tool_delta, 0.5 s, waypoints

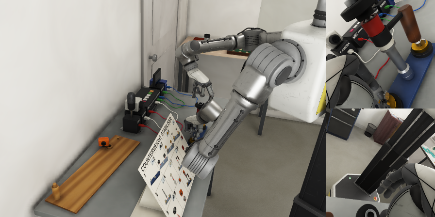R 207 655 1326, 0 100 0, 72 0 -69, 69, tips 12 8 134, 26 93 135, 7 94 135, -11 43 71. L 176 832 1256, 1 100 1, 62 0 -79, 2, tips 16 -37 135, 17 -63 136, 7 -47 75, -11 -43 66. Base. Camera 1703, 1 48 88, 100 -3 0

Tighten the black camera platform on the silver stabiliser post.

R500498531500500500467t503517500i500484500m500484500r500500500 L499501511500500500498t502478492i503519492m500499495r500498496 B500500500
